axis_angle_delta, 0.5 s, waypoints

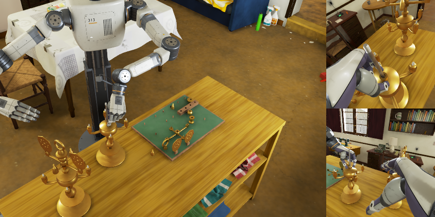R 550 -425 1178, 2 69 -72, 79 44 44, 96, tips 15 -12 123, 21 106 124, 4 106 125, -13 107 122, -28 104 102. L 612 -105 1077, -5 -36 -93, -99 14 0, 16, tips 16 -24 124, 16 -67 126, 7 -44 64, -10 -42 57, -22 -41 52. Base. Camera 1721 -324 2156, -68 31 -66, 38 93 4

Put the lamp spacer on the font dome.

right position: 0.0 0.0 0.0
left position: 0.1 2.9 1.6; rotation: -0.92 -0.22 0.33 0.8; gripper: 2.4; thumb: -0.1 0.5 0.0; index: -0.1 -0.7 -0.1; middle: -0.1 0.1 0.9; ring: 0.0 0.2 0.8; little: 0.0 0.2 0.6
base: 0.0 0.0 0.0
